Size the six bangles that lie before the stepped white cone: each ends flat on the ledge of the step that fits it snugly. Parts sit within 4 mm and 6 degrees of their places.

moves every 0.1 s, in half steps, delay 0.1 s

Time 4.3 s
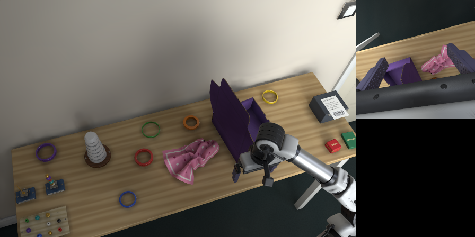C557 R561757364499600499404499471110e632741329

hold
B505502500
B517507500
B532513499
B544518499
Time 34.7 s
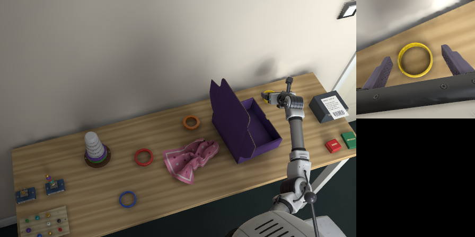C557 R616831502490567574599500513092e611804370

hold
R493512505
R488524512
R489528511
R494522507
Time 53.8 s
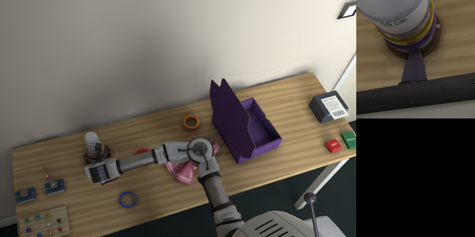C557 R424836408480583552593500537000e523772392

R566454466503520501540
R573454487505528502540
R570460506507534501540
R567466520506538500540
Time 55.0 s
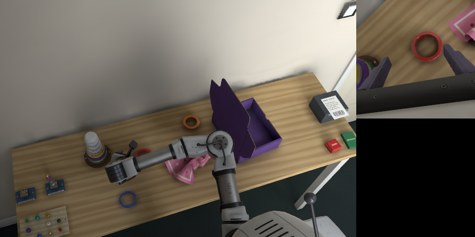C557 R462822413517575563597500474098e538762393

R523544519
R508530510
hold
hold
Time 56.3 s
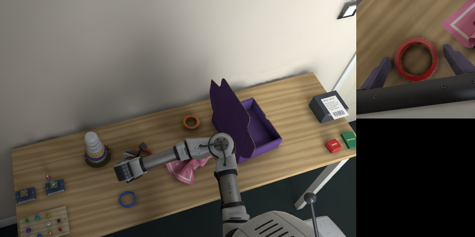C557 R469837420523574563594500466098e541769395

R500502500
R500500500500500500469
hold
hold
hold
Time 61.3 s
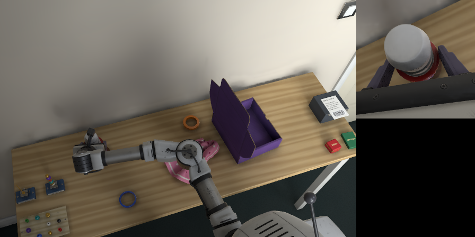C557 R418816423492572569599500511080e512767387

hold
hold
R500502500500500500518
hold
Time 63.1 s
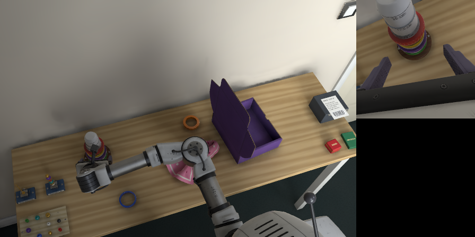C557 R425813402489573568599500516097e516764388

R567502421495486498500
R573506425495486498500
R573510426495486498500
R574520428495486498500
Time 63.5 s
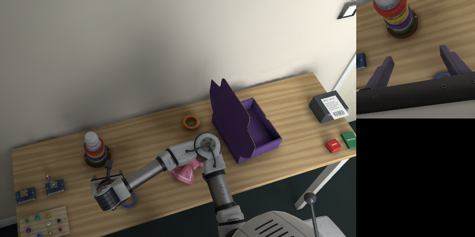C557 R439814385482575564596500526086e526761390

R571530432497486497500
R562550446497488497500
R549566462
R527566482497498499500
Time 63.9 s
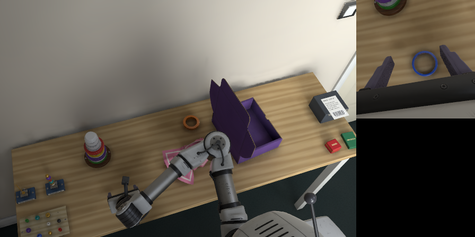C557 R453821372477576561594500535086e534762393

R511554495
R503532501
hold
hold
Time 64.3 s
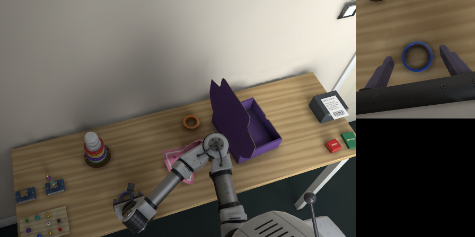C557 R456831371477577560594500535086e535768394

hold
R496516506
R494532511
R496536512
R499528509
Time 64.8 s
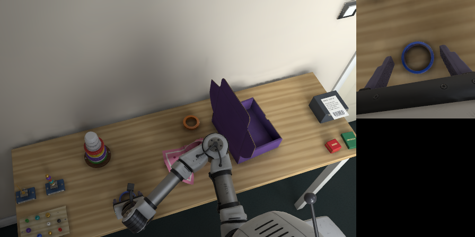C557 R455834372477577560594500535086e535769394

R500518504
R498512501500500500469
R498506501
R499502503
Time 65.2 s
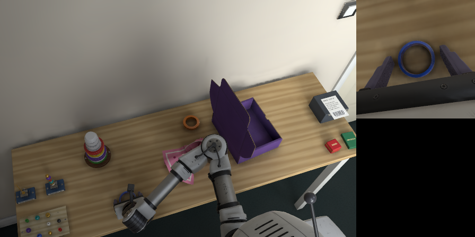C557 R455838373477577560594500535086e534772395

hold
hold
hold
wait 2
R498472501
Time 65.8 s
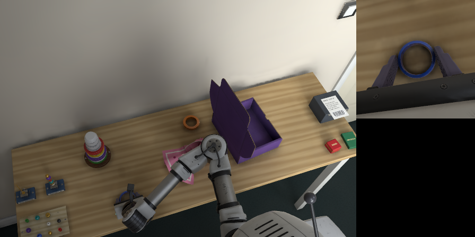C557 R455838374477577560594500535068e534772395

R496440506
R488412518503502501500
R478404531503504501500
R466404549504508500500
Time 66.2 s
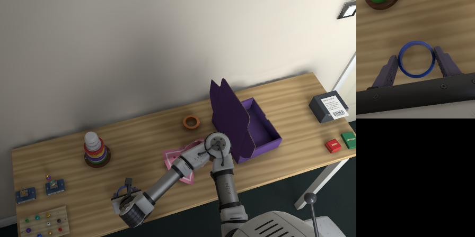C557 R453825376478576561594500535068e536767394

R458412561505512502500
R450420568505514502500
R447424572507514501500
R446426574507514501500
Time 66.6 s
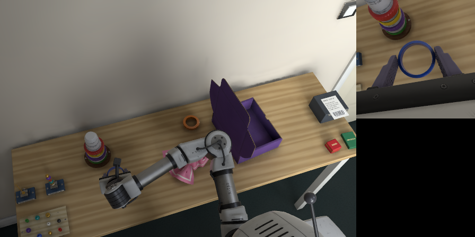C557 R444808389483574565596500526068e534759392

R446428574508514503500
R443436578508516503500
R440444579507514501500
R437464582505510502500
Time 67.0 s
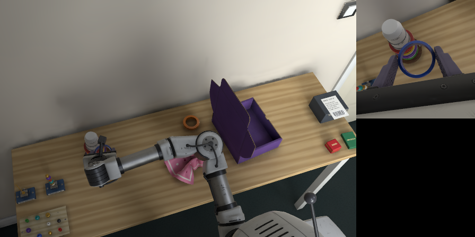C557 R432794405489571570599500516068e526754388

R439482582505508502500
R449502571
R460512551
R479512528
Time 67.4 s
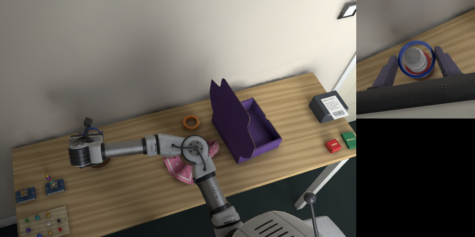C557 R420790421492569572599500511068e515754384

hold
hold
hold
R498520501
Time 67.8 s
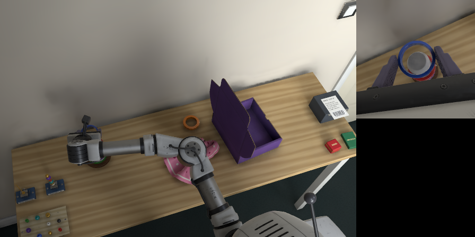C557 R419791423492569572599500511068e513756384

R498536501
R497544499
R497540499
R498534496
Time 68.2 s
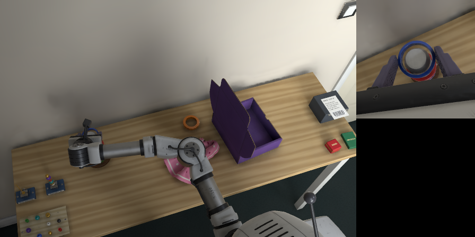C557 R418798423492569572599500511068e513758385

R500526496
R501518497
R500514500
R499508503
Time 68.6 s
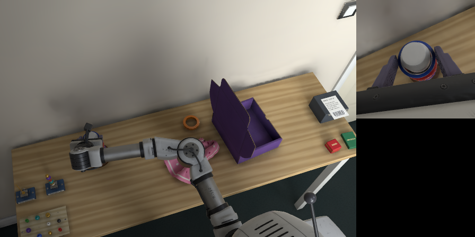C557 R418803422492569572599500511068e513761385

R499504507497500499500
R499506507490500498500
R500512504482500499500
R500518500
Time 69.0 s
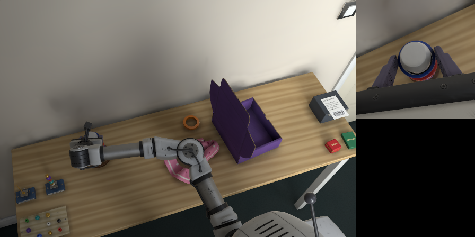C557 R418805423493572569599499511068e512762385

R499520498496500500500
R499522498
R500522500
R500518500
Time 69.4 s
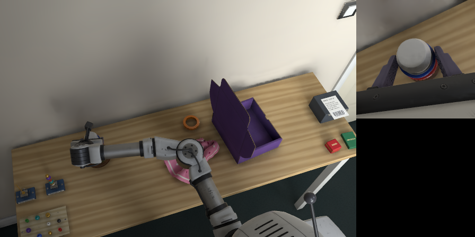C557 R418809423493575566599500511068e512764386

R500512500
hold
hold
R500502500500500500518
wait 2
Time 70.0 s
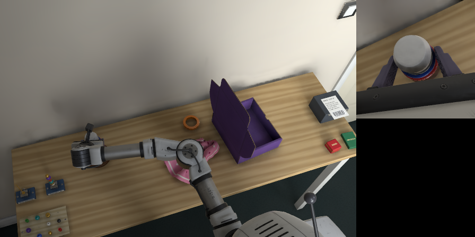C557 R418811423493575566599500511068e512765386

hold
hold
R500498500
hold
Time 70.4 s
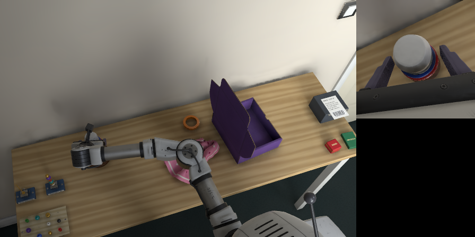C557 R418811423493575566599500511086e512766386

hold
hold
R507496475500500500507
R516490450
R539486432501502502500
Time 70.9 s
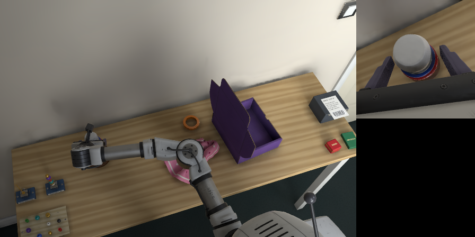C557 R419811421493575566599500511086e512765386

R564490435500504500500
R587498460500510500500
R603506492500516500500
R608512525500524500500
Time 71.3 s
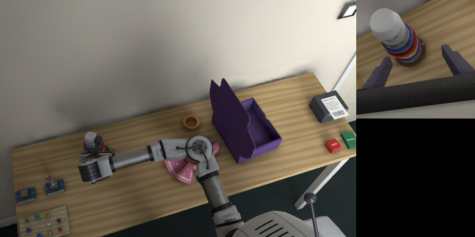C557 R431809409494575566600500508093e521762389

R602516547499530498500
R590518567499534498500
R580518577500536500500
R571514579500538500500
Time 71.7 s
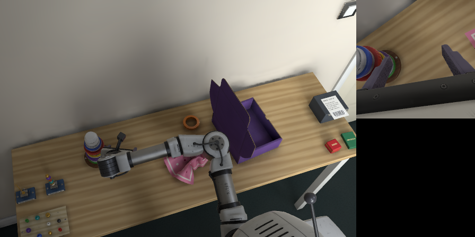C557 R451812417507575566599500489093e535762393

R565514573500538500500
R562512565499538498500e509498501
R564510560502538499500e509480496
R563506554502538499500e509482496
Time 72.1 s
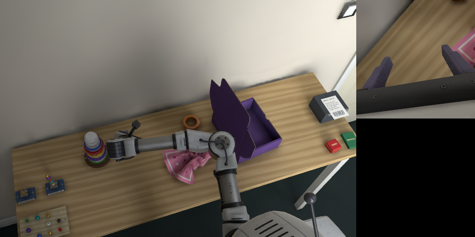C557 R465815432525575562593500463093e540763394

R563506548500536500500e511496500
R561508542500536500500
R560508540502538499500e502498499
R558506535502538499500e497490497
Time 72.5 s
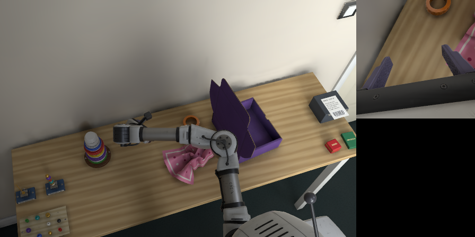C557 R478816443540574553580500440093e542762393

R557506533500536500500e497494499
R556508531500536500500
R555510529499538498500e491502499
R554508525499538498500e490498498
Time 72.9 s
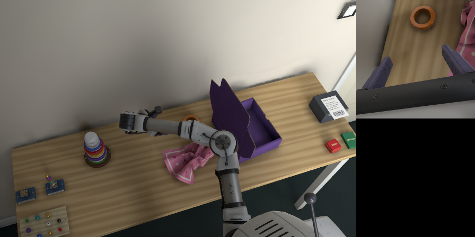C557 R490818450554574541561500420093e541761393

R554508525502536499500e494504500
R562514531502536499500e499510503
R570520534500536500500e497508503
R576530538500530500500e506512504
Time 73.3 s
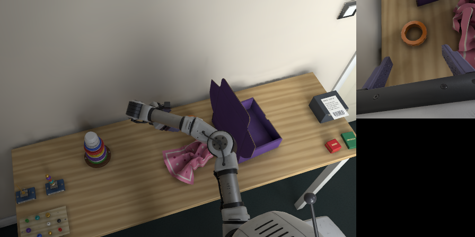C557 R502820455563573525537500407093e540762393

R574538539500520500500
R558544530500510500500
R535542518
R516526507
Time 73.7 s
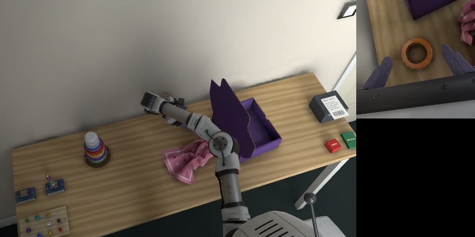C557 R517827463566573514522500402093e542766394

hold
hold
hold
R507514501
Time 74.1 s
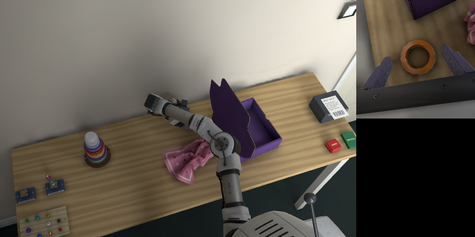C557 R519831463566573515522500402093e544767395

R514530503
R516534502
R509526501
R502518499
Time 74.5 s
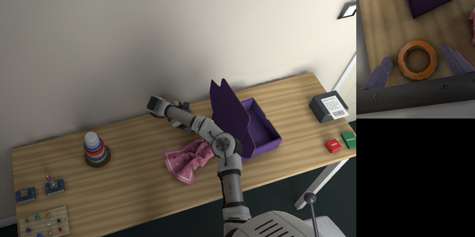C557 R521836464566573515522500402093e545769395

R500512500
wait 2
R500500500500500500469
hold
R503500501
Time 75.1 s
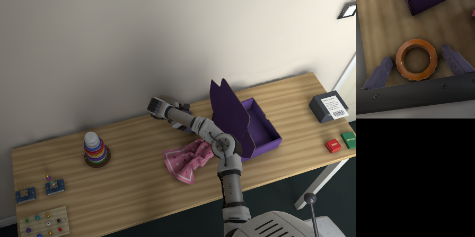C557 R521838464566573515522500402093e545771396

hold
hold
hold
hold
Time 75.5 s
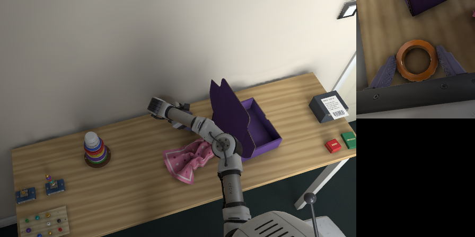C557 R522838464566573515522500402075e545771396

hold
R492474497
R480446493
R454424489500492500500
R435422484501484497500
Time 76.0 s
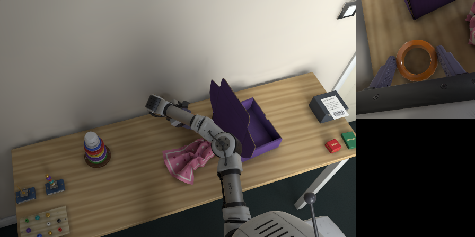C557 R519831463566573515522500402075e545768395

R426432483501474497500
R429446486501466497500
R437458489501460497500
R442466491501460497500
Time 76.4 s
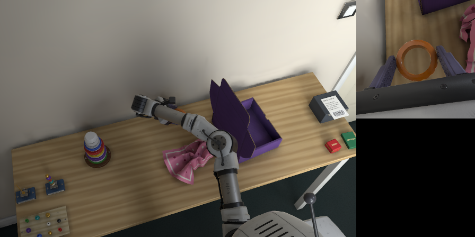C557 R504818460563572529542500409075e540760393

R442468491501462497500
R440470490503462497500
R436470487503460497500
R436472485501460497500
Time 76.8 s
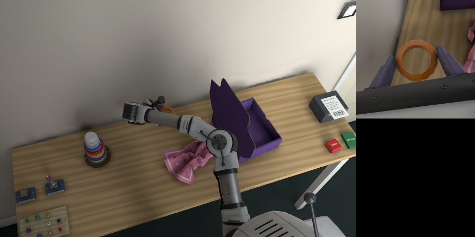C557 R492811458554570547565500424075e539754390

R433472484502460499500
R430472483504462498500e498492496
R428470482504462498500e498502501
R427470480502462499500e498512505
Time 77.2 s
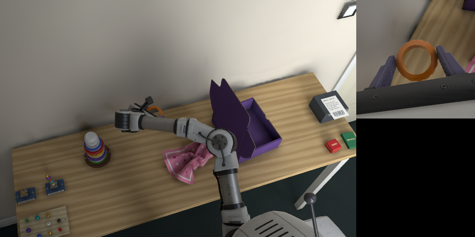C557 R478805455540569561584500446075e538749389

R423468476502460499500e495512504
R419468471504460498500e490506502
R415468466504460498500e486512503
R412466460504462500500e483508501
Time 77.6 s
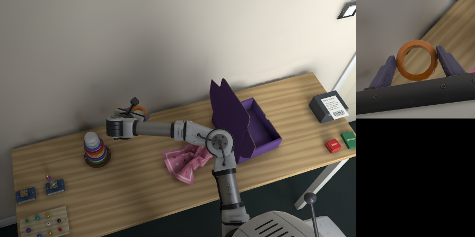C557 R461799450521567571596500471075e537751389

R410464450503462501500e478512500
R408462440504462498500e473512498
R410466433502466499500e465506495
R409470432503472501500
